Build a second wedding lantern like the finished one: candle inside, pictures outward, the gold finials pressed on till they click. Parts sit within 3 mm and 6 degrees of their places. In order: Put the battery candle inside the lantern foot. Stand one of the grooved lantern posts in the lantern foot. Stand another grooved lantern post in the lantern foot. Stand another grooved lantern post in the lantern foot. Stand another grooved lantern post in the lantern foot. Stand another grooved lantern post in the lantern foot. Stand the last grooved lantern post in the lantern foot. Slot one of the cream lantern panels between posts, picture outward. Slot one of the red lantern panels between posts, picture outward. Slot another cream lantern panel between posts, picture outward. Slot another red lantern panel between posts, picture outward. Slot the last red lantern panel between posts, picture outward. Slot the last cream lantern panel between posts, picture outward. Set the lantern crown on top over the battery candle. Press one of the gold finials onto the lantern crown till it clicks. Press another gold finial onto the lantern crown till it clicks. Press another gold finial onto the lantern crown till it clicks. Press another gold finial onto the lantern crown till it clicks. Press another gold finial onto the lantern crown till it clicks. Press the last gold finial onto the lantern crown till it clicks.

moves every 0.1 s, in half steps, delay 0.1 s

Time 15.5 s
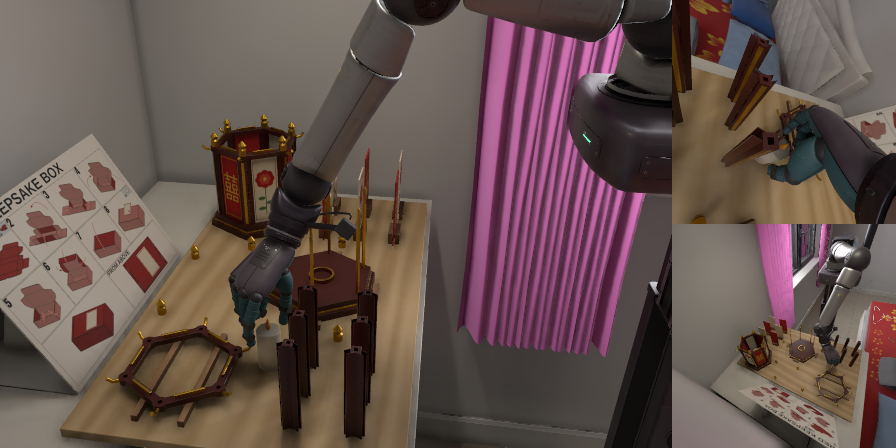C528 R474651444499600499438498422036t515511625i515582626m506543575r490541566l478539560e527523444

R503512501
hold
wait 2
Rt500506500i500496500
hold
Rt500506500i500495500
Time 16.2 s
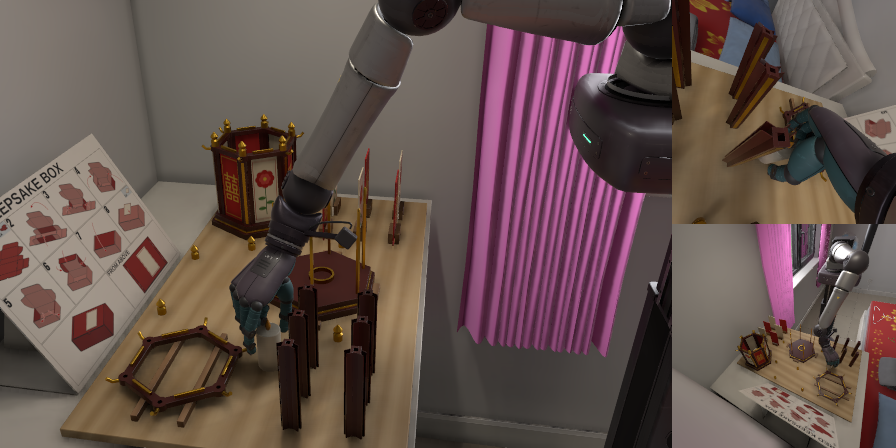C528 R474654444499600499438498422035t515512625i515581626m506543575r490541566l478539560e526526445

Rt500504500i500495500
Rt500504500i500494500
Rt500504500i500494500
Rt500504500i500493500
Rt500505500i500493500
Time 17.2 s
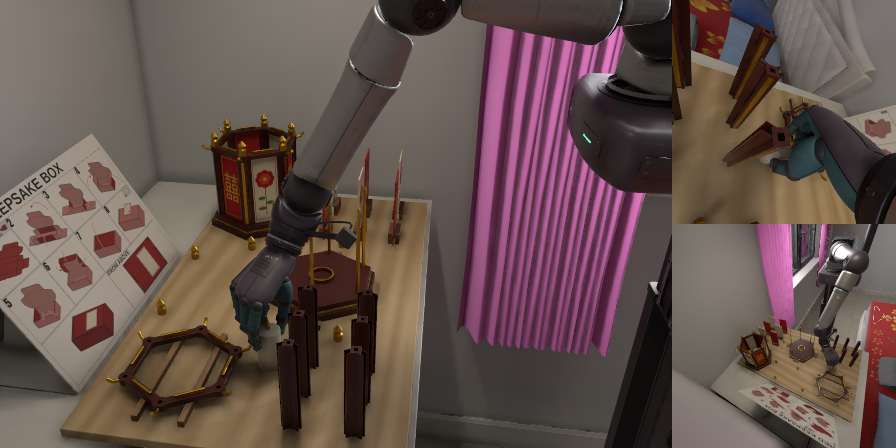C528 R474654444499600499438498422021t515521625i515570626m506543574r490541566l478539560e526526445

R503474501m500500497r500500497l501500497
R501460502t501510498m500500497r500500497
R501452502m500500497r500500497l500500498
R503460503m500500497r500500497l500500498
R503474501
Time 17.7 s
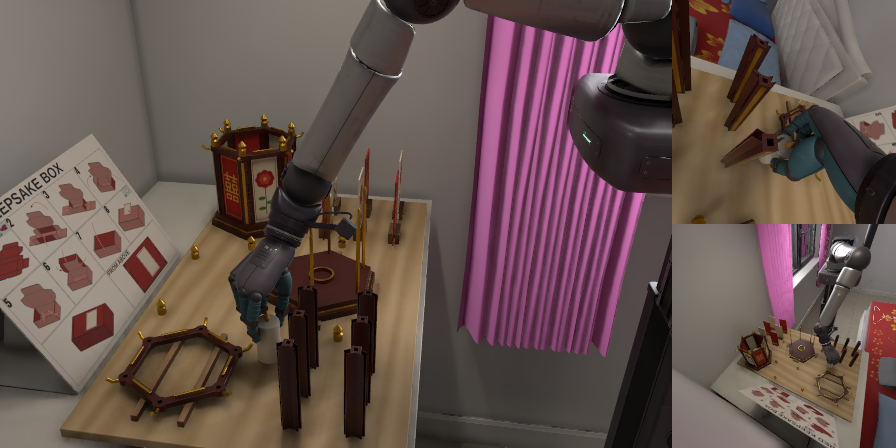C528 R474649444499600499437498422020t515522624i515570626m506544569r490540561l479539555e527522444

R503488501m500500497r500501497l500501498
hold
Rm500500497l500501498
hold
Rm500501498r499501499l501499501
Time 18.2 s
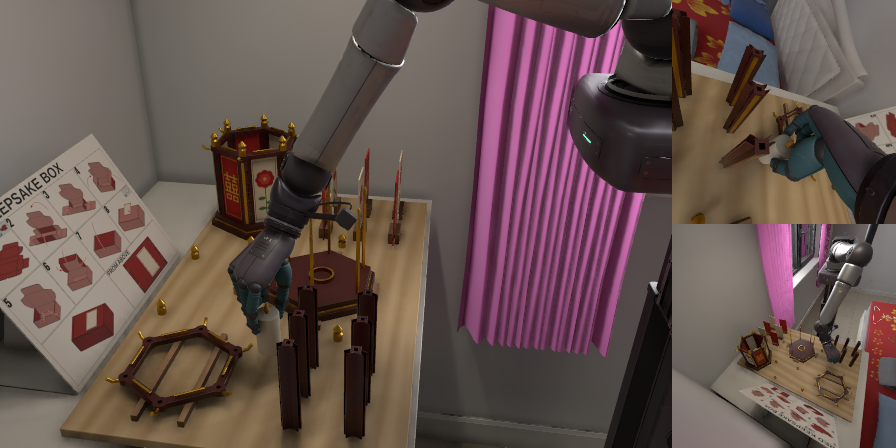C528 R474646444499600499438498422020t515522624i515570626m506544564r490541557l479540552e528519444

hold
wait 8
R503482503
R503462503
R503424501
R503392503500502500500
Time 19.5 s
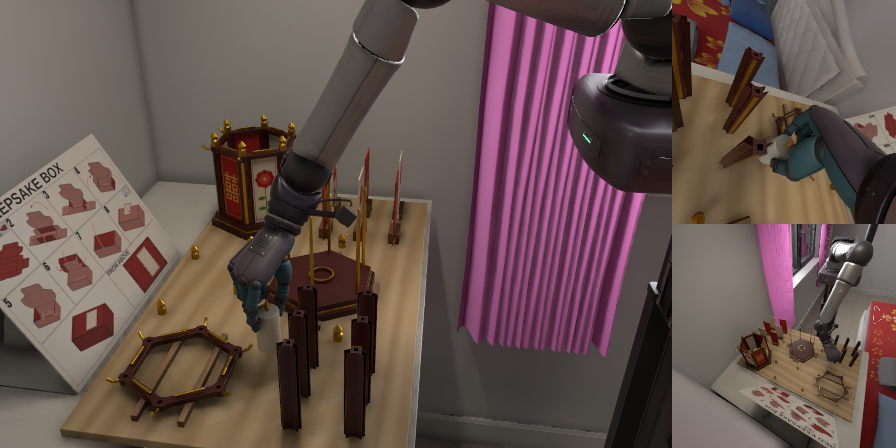C528 R474645444499600499438498422020t515522624i515570626m506545563r490542557l479539553e528517444

R504360509500506500500e543392483
R509342520500512500500e555380487
R519338542500526500500e565374493
R527346567500544500500e573376503
R536366598499564498500
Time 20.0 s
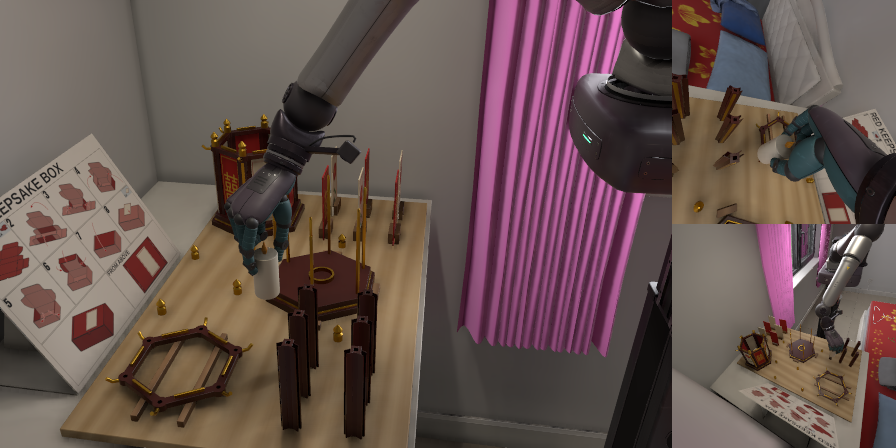C528 R475617446498600499433498426020t515522624i515570626m506545563r490542557l479539553e537496441

R546390620497578499500
R553418641497590499500
R558446652500598500500
R560476655500602500500e529468507
R558504652502602499500e503498497
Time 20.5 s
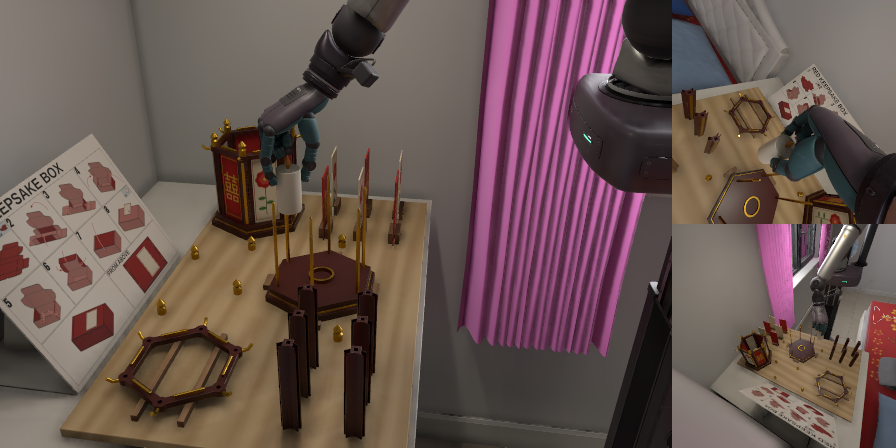C528 R482596467498600499406498465020t515522624i515570626m506545563r490542557l479539553e551475445

R548540630502586499500e469536485
R537576599502566499500e441572476
R523614562502540499500e417614466
R514640533502522499500e410644463
R508656514e414664464
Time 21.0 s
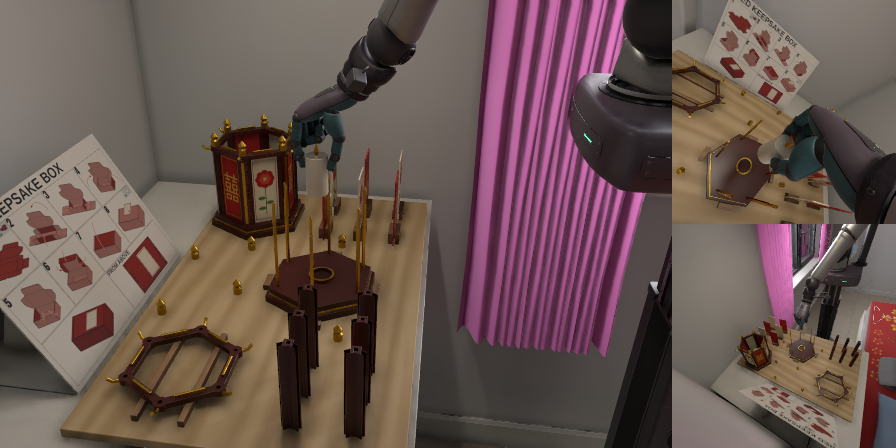C528 R492604495498600500404498529020t515522624i515570626m506545563r490542557l479539553e545483443

R504660505e426670471
R503648503501500502500e444656481
R504626500e461634491
R505592502e477598493
R504562500e487566499
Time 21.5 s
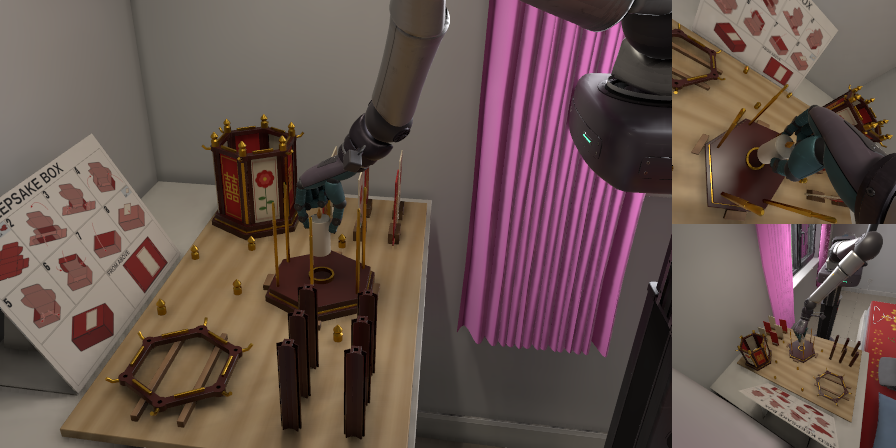C528 R493635496498600501405498532020t515522624i515570626m506545563r490542557l479539553e531514438

R503534501e494536496
hold
hold
hold
hold
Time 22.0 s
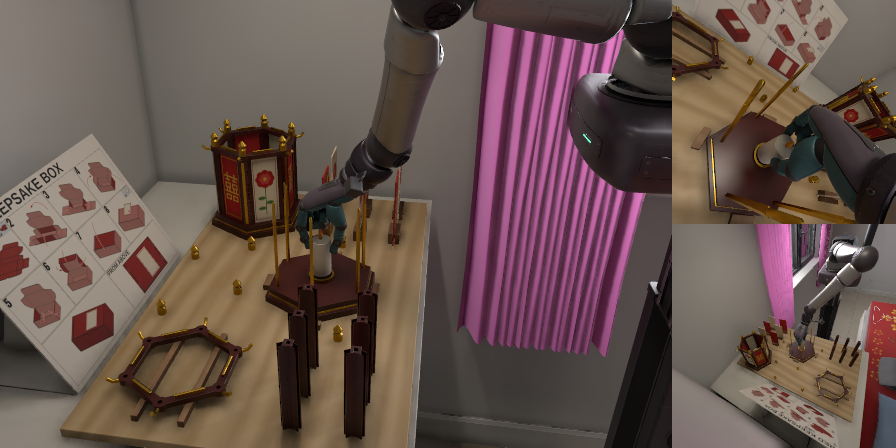C528 R493643496498600501405498532020t515522624i515570626m506545563r490542557l479539553e529523437

R503500503
R503504503501500502500
R503506503
R503508503
R503508503
R503510501
R501510502
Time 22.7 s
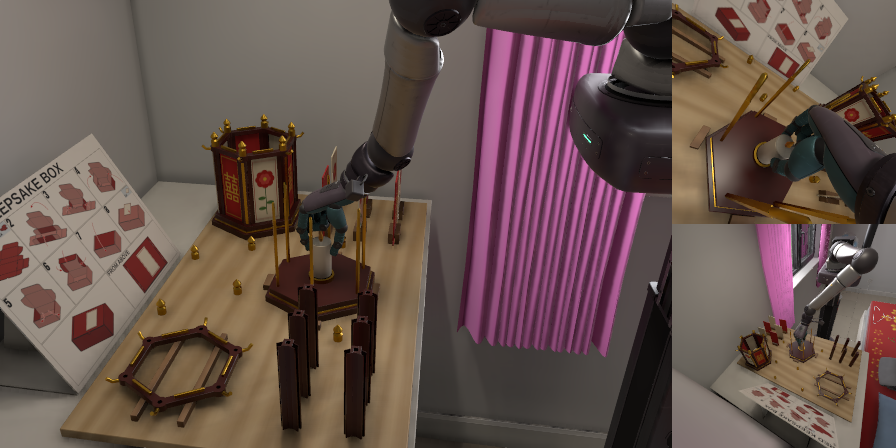C528 R493645497497600501405497532020t515522624i515570626m506545563r490542557l479539553e529525437

R501510502
R503508501
R503506503
hold
hold
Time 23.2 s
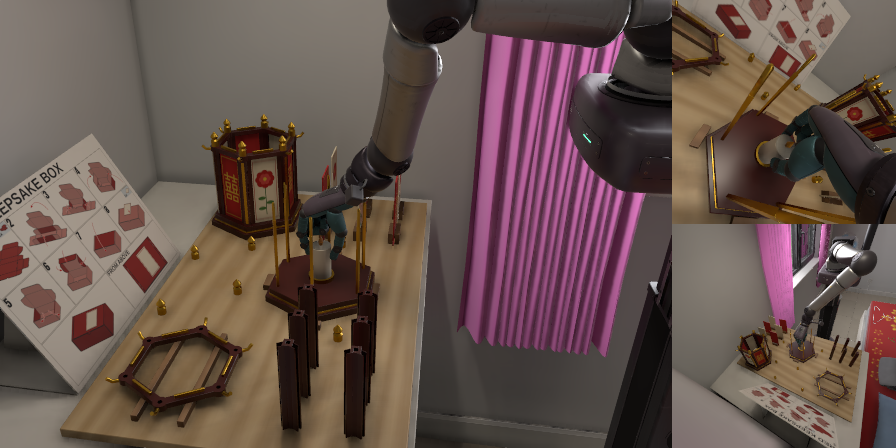C528 R493647497497600501405497532020t515522624i515570626m506545563r490542557l479539553e528527437

R503494501
R503486501
R503478501
R503476501
R503482501
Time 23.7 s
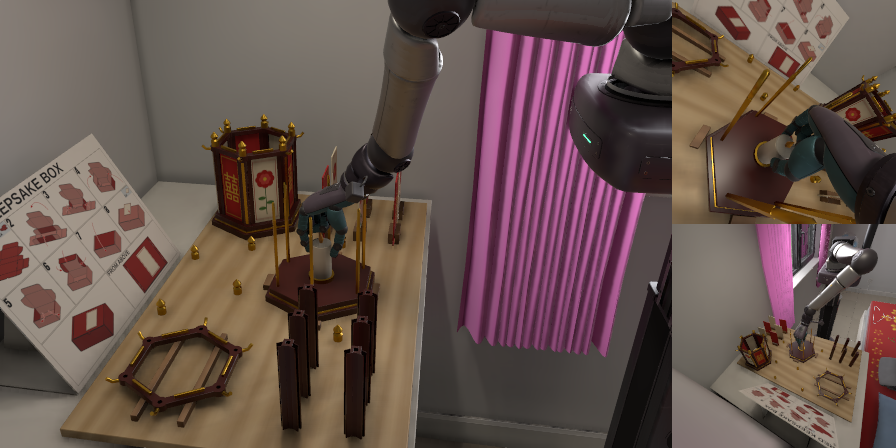C528 R493645497497600501405497532020t515522624i515570626m506545563r490542557l479539553e529525437

hold
hold
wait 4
R503502501
R503504501
R503508501
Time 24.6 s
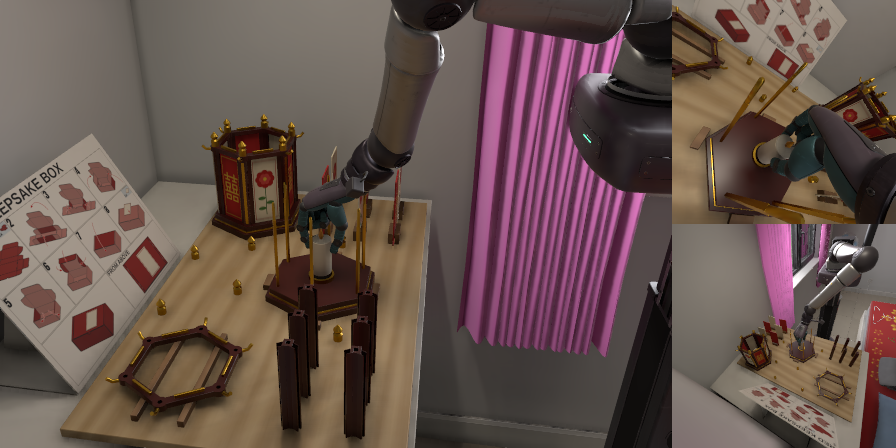C528 R493643497497600501405497532020t515522624i515570626m506545563r490542557l479539553e529523437

R501508502
R501510502
R501510502
R503508501
R503506501e500514496
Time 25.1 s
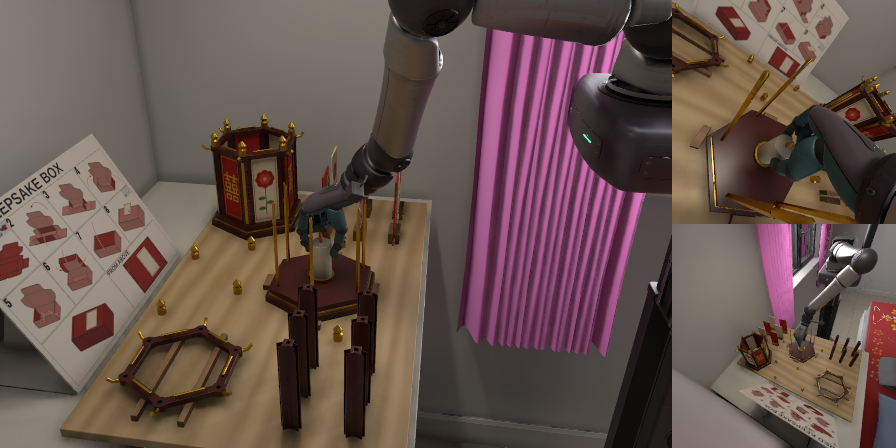C528 R493645496497600501405497532020t515522624i515570626m506545563r490542557l479539553e529525437

hold
hold
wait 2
R503500501t500505499i500495499
Rt500501500i500499500
Rt500498500i500502500
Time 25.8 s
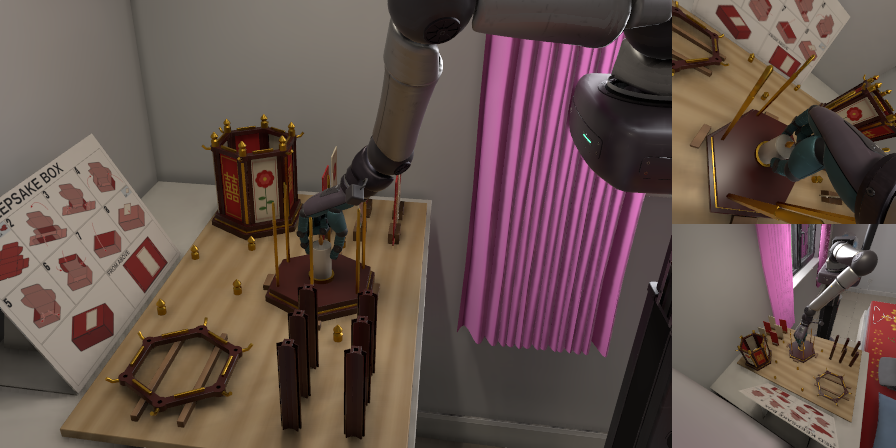C528 R493646496497600501405497532021t515522624i515570626m506545563r490542557l479539553e529527436

R501500502t500496500i500504500
Rt500490500i501512500m500499503r500499502l500500502
Rt500490500i500511499m500500506r500500504
Rt500495500i500506499m500500507r500499503l500500504
Rm500500506
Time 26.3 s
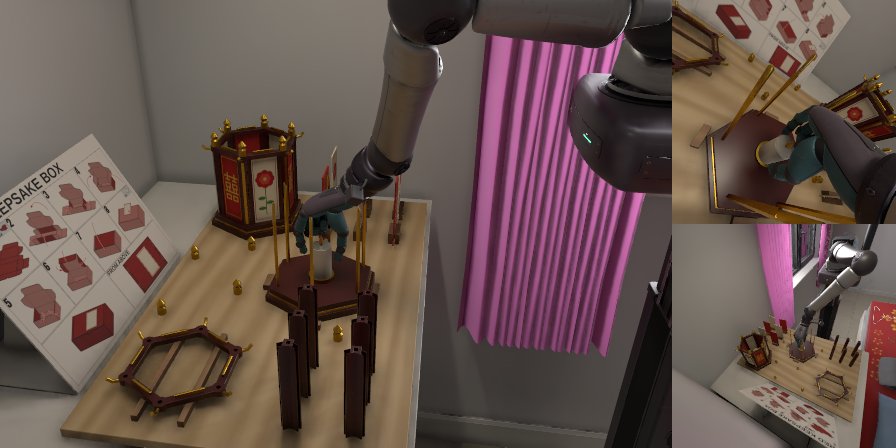C528 R493647496497600501405497532036t515512625i515581626m506544567r490541560l478539555e529527436

R503492503t500502500m500499505r500498504l500500503
R503478503m500499504
R503452503l500500502
R503418501r500500502
R503384501l501500501e526388499
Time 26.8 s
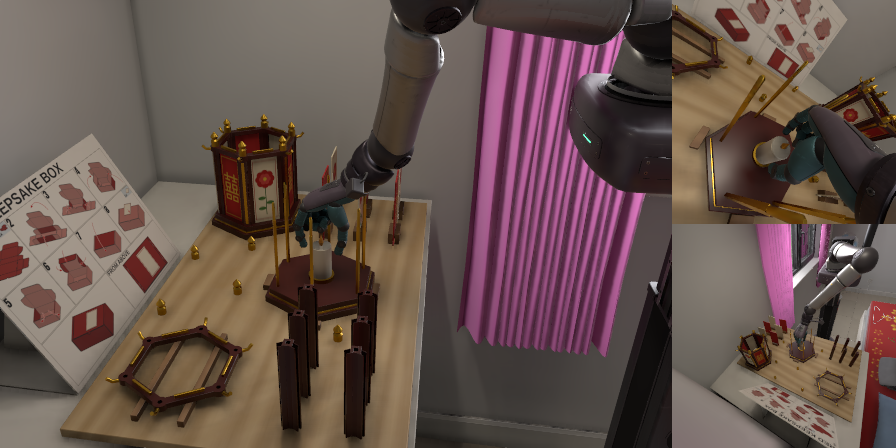C528 R493642497497600501405497532034t515513625i515581625m506543574r490539564l478539558e529524436

R503358501l501500501
R503346501r500501501
R503342501
R503352503500500500500e578350529
R503370503
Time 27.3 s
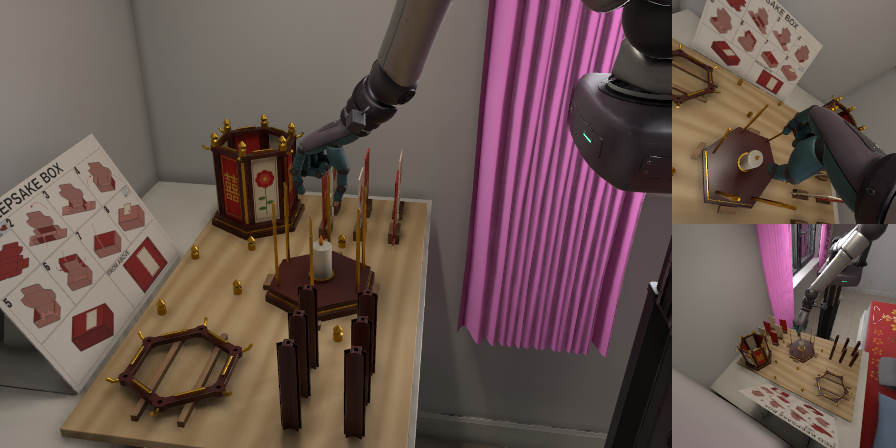C528 R493613496497600501405497532034t515513625i515581625m506543574r490540566l479539560e537496438

R503400503
R503428501
R501456502
hold
hold
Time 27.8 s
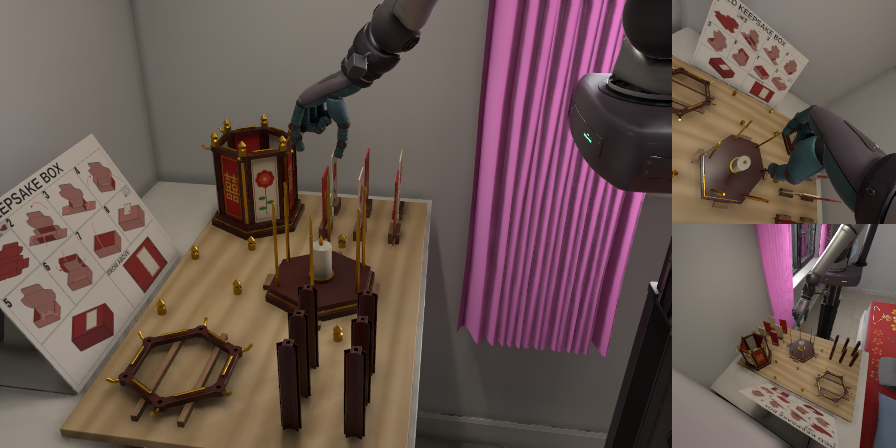C528 R493596497497600501405497532034t515513625i515581625m506543574r490540566l479539560e551476444

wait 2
R503498503
R500498509503504501500
R496498521507512501500
R487496536512522501500
R482492549516530502500
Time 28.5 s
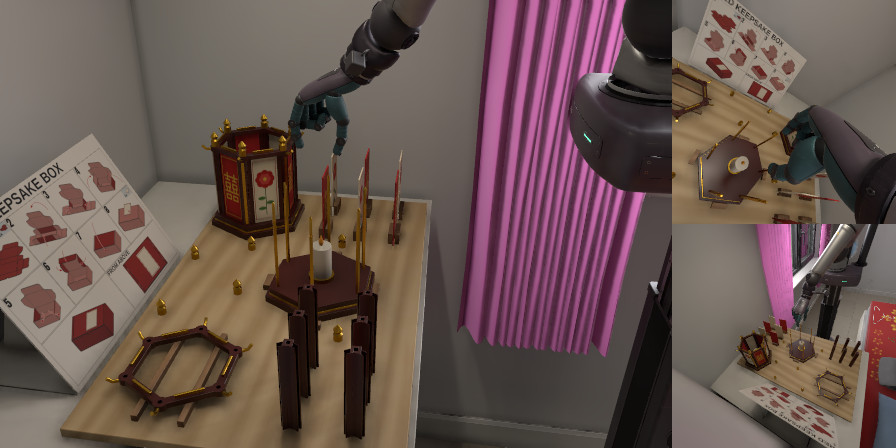C528 R493595498497600503406496534034t515513625i515581625m506543574r490540566l479539560e551476444

R476486561521540504500
R476480570527548506500
R475472568527558508500
R476462561529564511500
R479456546526568515500
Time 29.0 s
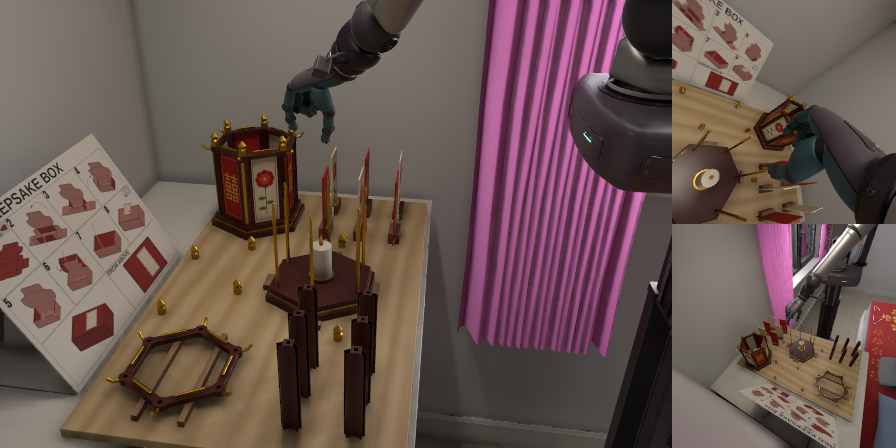C528 R488592510497598518420487558034t515513625i515581625m506543574r490540566l479539560e548483435

R480452524523570518500e498578407
R481452497519572522500e505588402
R484458463513570525500e513596396
R484468428505568526500e523598398
R485480395499562527500e532598403
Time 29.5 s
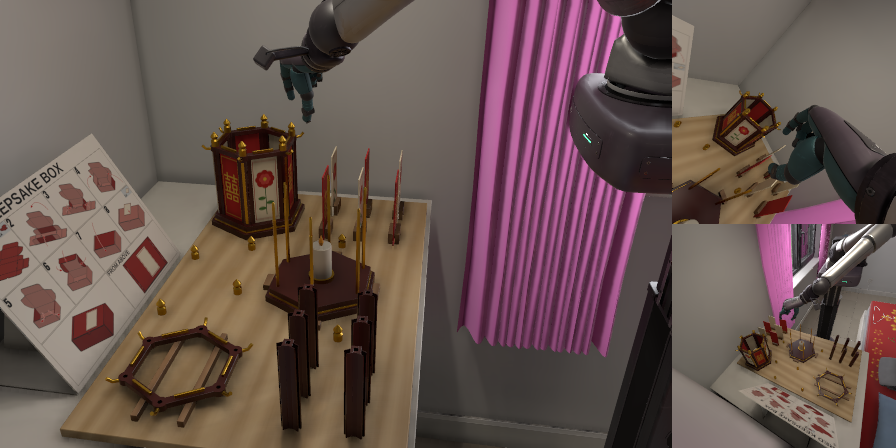C528 R483583515498594534460468586034t515513625i515581625m506543574r490540566l479539560e548497418

R485494367489556525500e539602409
R488510339481548521500e548598415
R493522320475540518500e552594425
R499532304471532513500e559592430
R508538300470524507500e556584443
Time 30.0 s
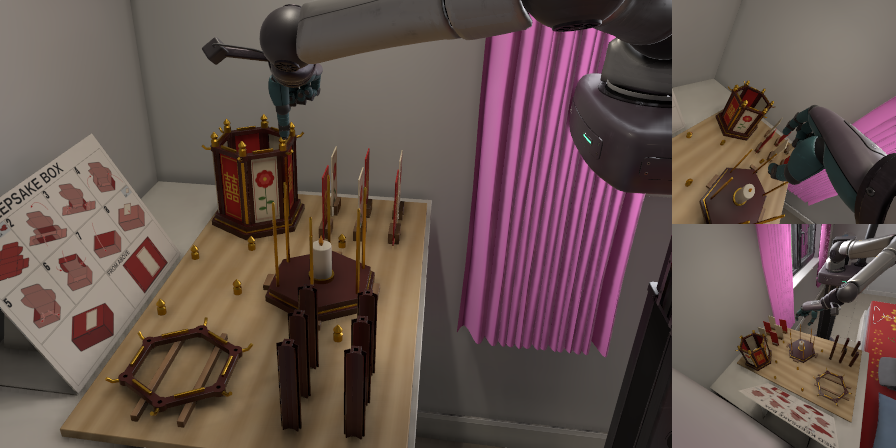C528 R480582487495596529502471596034t515513625i515581625m506543574r490540566l479539560e556517399

R517544300470516502500e559576450
R524544312471510498500e554570459
R532540329473506494500e548564466
R534534354476504491500
R534530383481502491500
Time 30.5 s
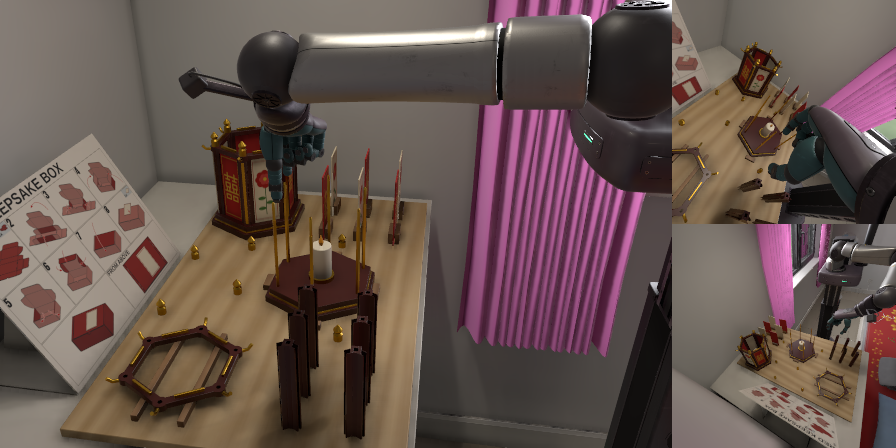C528 R482590446495599510514491599034t515513625i515581625m506543574r490540566l479539560e569534388

R528520415485500491500
R521512447489500494500
R513506475
hold
hold
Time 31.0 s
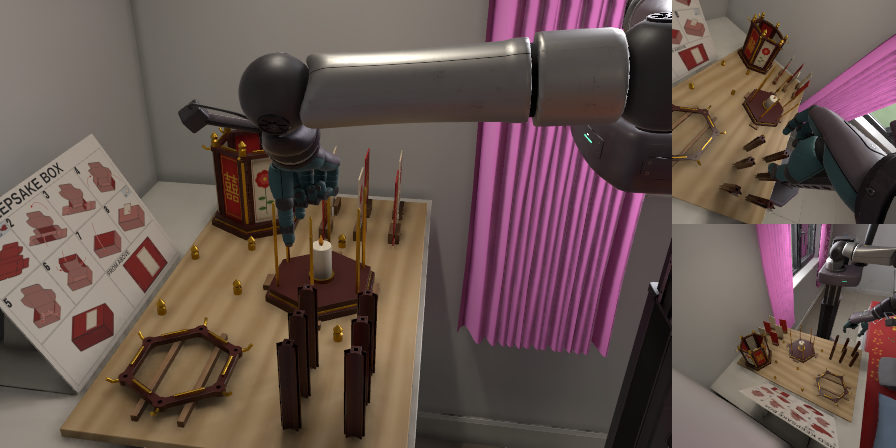C528 R488595428500600500515500599034t515513625i515581625m506543574r490540566l479539560e573534386

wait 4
R502498504
hold
hold
Rt500510500i500489500
R503506503t500507500i501493500l500500499
R503532503t500503500i500497500l500499500
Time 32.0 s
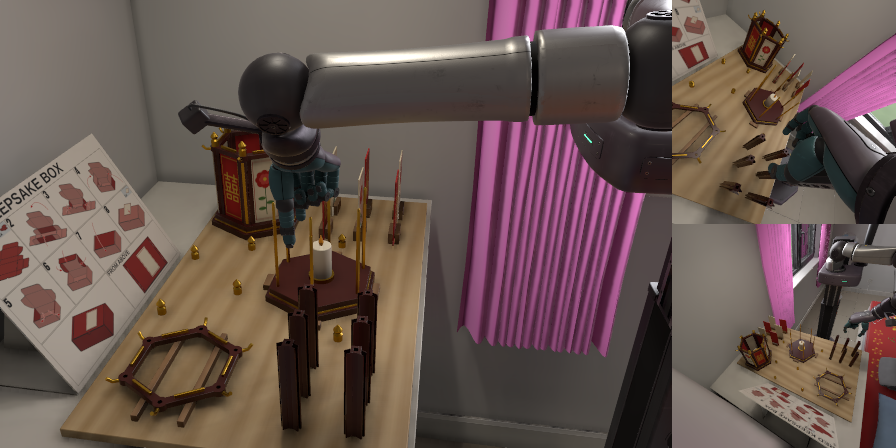C528 R488595428500600500515500599032t515515625i515579625m506543574r490540566l479539560e573534386

R503562503t500504500i500496500l500499500
R503598501t500507499i500492499l501500500e502602505
R501622502t501518496i502481496m500500497r500500497l501501498e502614510
R503624503t500504499i500497499m500501500r500500501l500501500e501604513
R503608501t499497501i499504501r500500501
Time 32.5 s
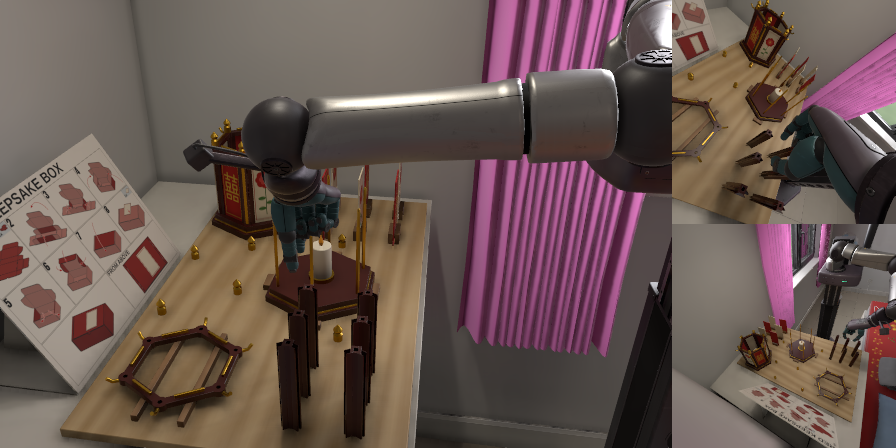C528 R488609428500600500515500599013t515527624i516566624m506543573r490540565l479539559e573546386

R503580503t499492502m500500502
R503554503t500495501
hold
R503512501i500501500
hold
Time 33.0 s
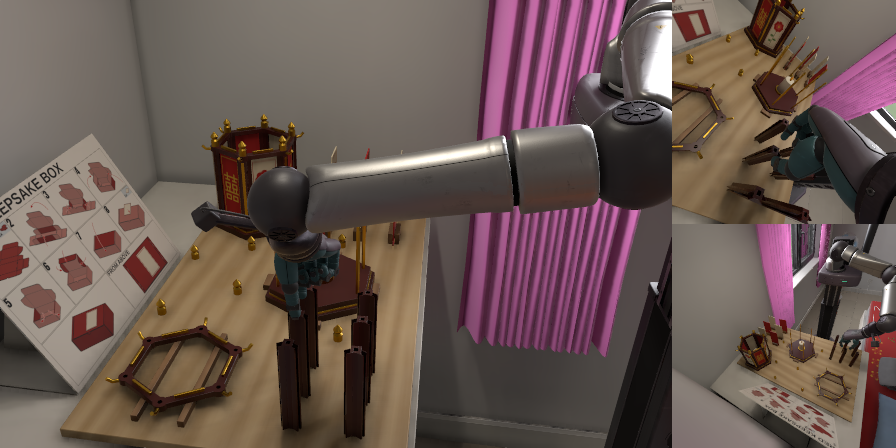C528 R488626428500600500515500599018t515524624i515569625m507543574r490540566l478540559e572555388

hold
hold
R501516502500502500500t500505500i500496500
R503532501501504502500
R503542501i500496500
R503538501t500504500i500496500
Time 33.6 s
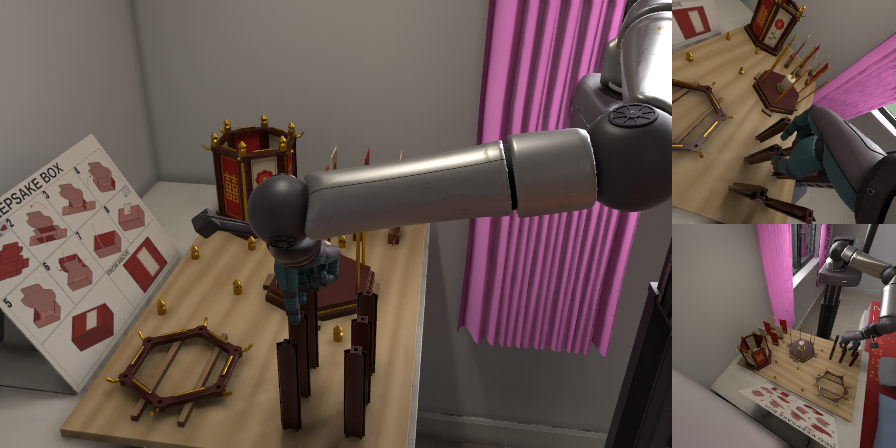C528 R488628428500600500516500599014t515527624i515568625m507543574r490540566l478540559e572556389

R503526501t500504500i500496500
Ri500496500
Rt500503500i501495500
Rt500504500
Ri501495500
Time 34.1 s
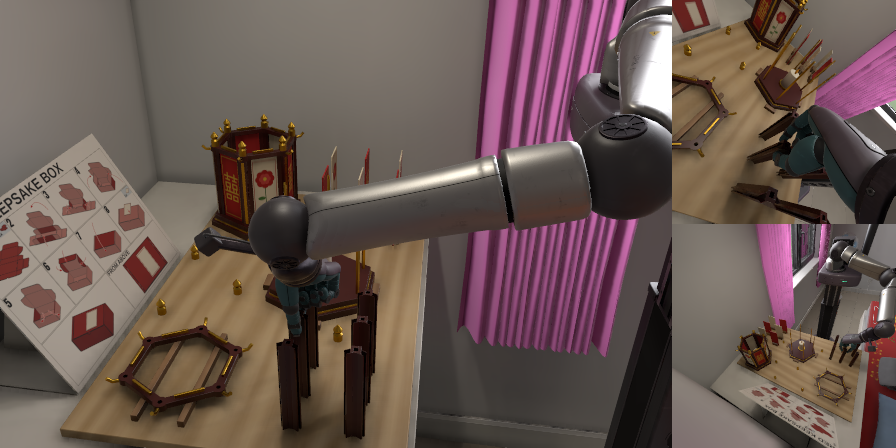C528 R488634428500600500516500599006t515532624i515562625m507543574r490540566l478540559e571558390

Rt500504500i500495500
Rt500502499i500497499
R501496502t501507497i501493497m500500498r500500497l501500498
R501488502t500508497i501493497m500500497e495484498
R501478502t500509498i501492498r500500497l501500497e496474495
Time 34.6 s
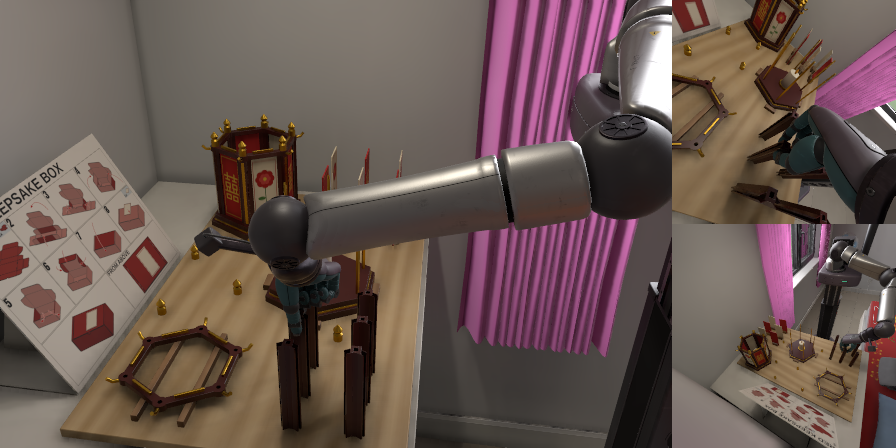C528 R488634428500600500516500599003t515533624i516559625m507543574r490540566l478540559e571558390

R503462501m500500497r500500497
R503454503m500500497r500500497l501500498
R503454503i501492497m500500497r500500497l500500498
R503464503
R503478501t501508497m500500497r500500497l500500498
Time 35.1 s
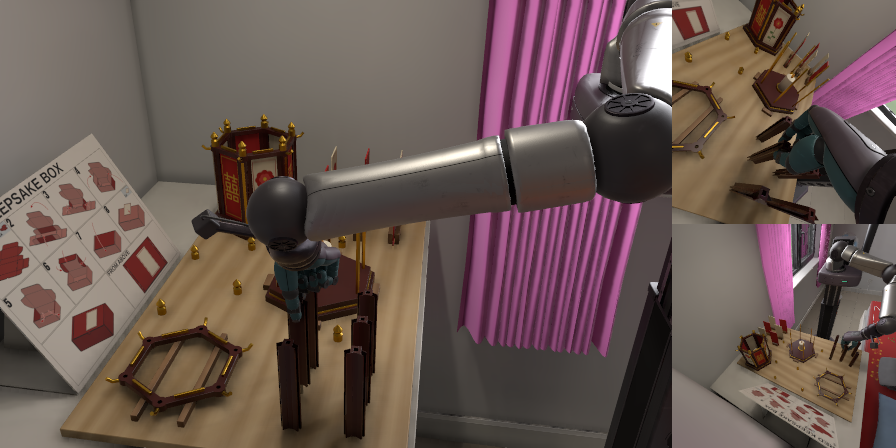C528 R488627428499600500517500599002t515534624i516559626m507544569r490540561l479540555e571552388

hold
Rm500500497r500501497l500501498
hold
Rm500500497l500501498
hold
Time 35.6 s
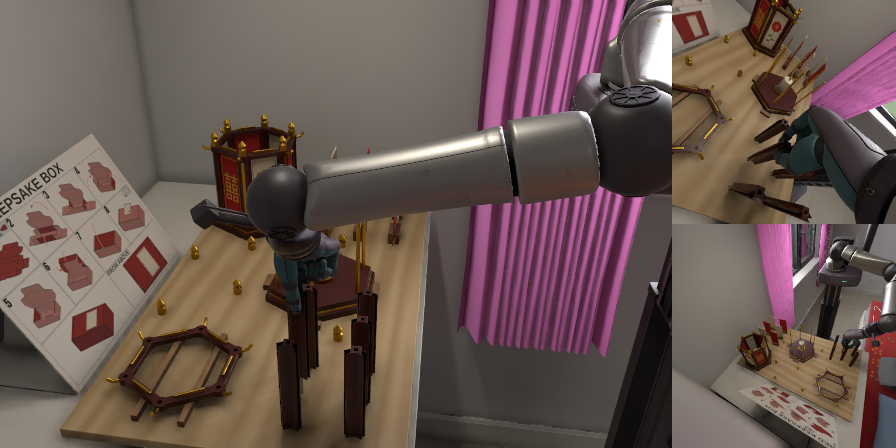C528 R488625428500600500516500599002t515534624i516559625m507544565r490541557l478540553e571551388

Rm500501498r500501499l501499501
hold
hold
hold
hold
Rl501499501
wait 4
R503480503
R503458503
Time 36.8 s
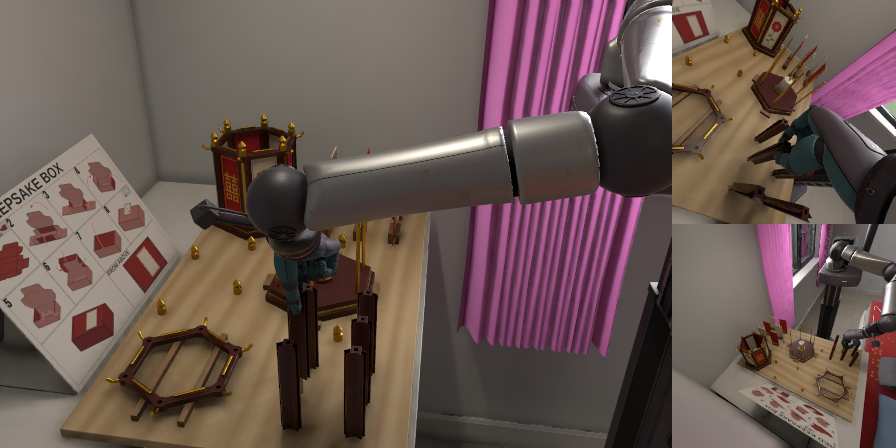C528 R488625428500600500516500599003t515534624i516559625m507545563r490542557l479539554e571551388

R503418501e507464490
R502382504e504442489
R503350516e509430490
R506336534e505418491
R509340566e496422500
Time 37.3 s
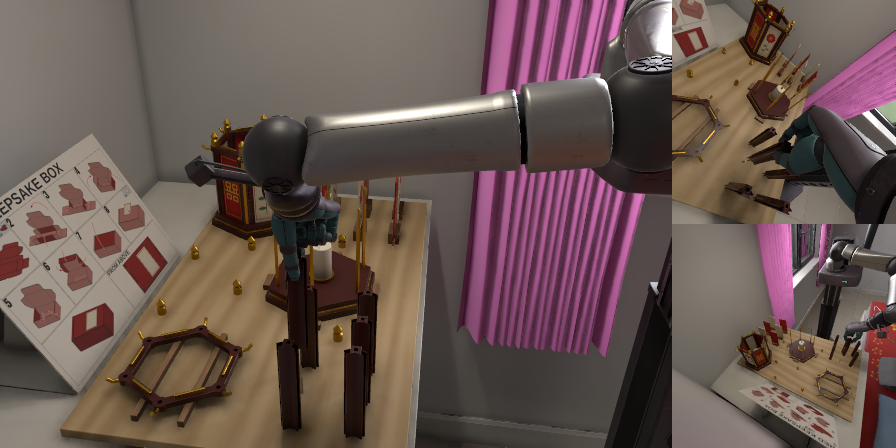C528 R487608428499600500516500599003t515534624i516559625m507545563r490542557l479539554e573542386

R512356597
R516382631
R518410654502502499500e469452520
R519438668e455462531
R521458677e446472537
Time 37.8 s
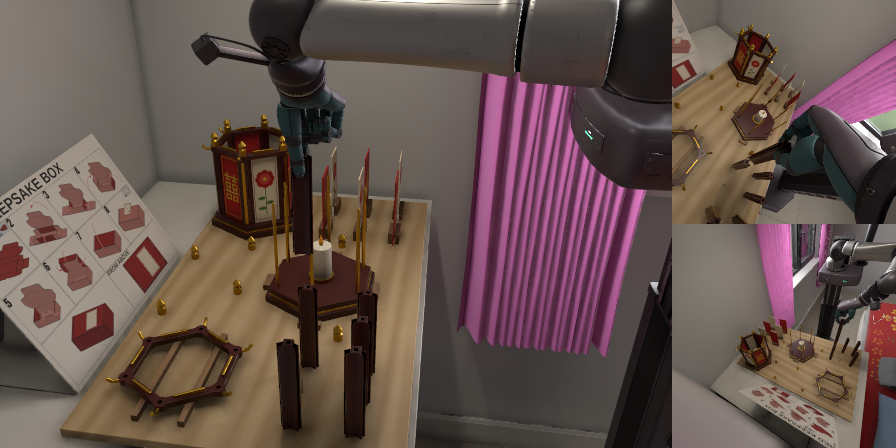C528 R489580448499600500517500599003t515534624i516559625m507545563r490542557l479539554e570527388

R523470680e437474545
R523474682e431476552
R521480683e423474564
R521486681e419476575
R520498675503502501500e420482581
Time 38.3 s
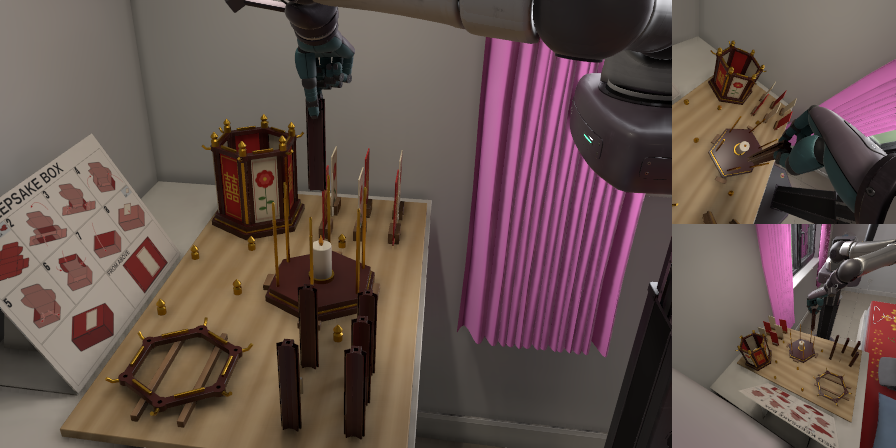C528 R493573485500600500517500599003t515534624i516559625m507545563r490542557l479539554e557521397

R519510662e426490581
R517530628e440504568
R513548588
R508554549
R505548522
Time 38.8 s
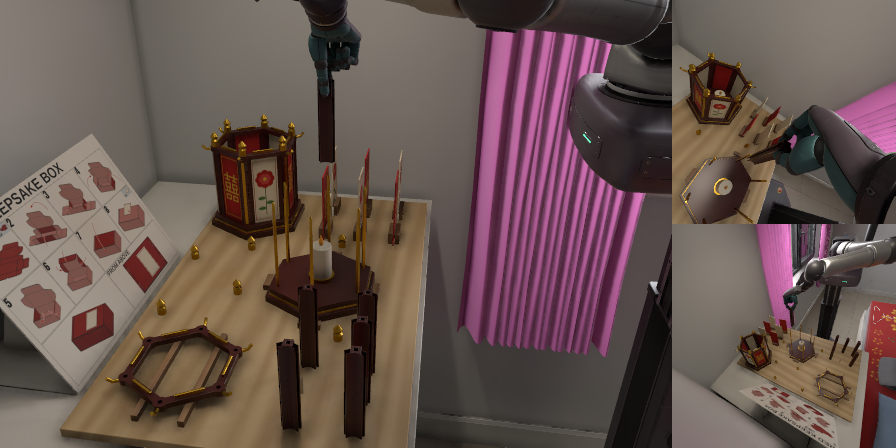C528 R496576515500600501518499598003t515534624i516559625m507545563r490542557l479539554e543519413

R504530509
hold
hold
hold
hold
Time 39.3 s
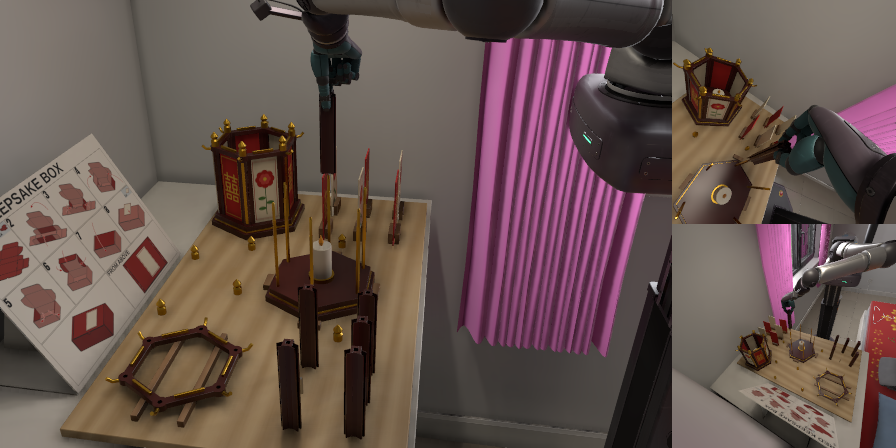C528 R496583518500600501518499598003t515534624i516559625m507545563r490542557l479539554e541522414

hold
hold
R502500499
hold
hold
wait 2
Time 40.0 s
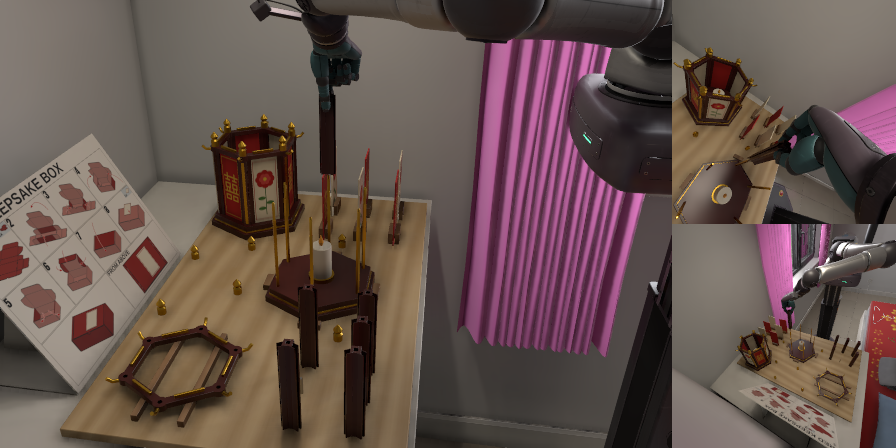C528 R496583517500600501518499598003t515534624i516559625m507545563r490542557l479539554e541522414

hold
R503500501
R503502501
R503506501
R503508501
R503508501
R503508503
R503510503
